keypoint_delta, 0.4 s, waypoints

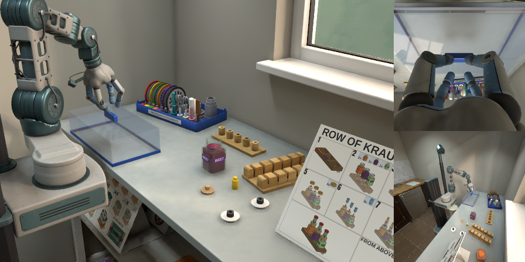R -324 548 1553, 22 96 16, 13 -19 97, 41, tips 0 -30 158, 30 0 158, 0 30 158, -29 0 157. Base. Camera 701, 0 39 92, 100 1 0

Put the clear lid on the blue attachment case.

R499534500500500495501498504t500498500i502500500m500502500r498500500 B500500500
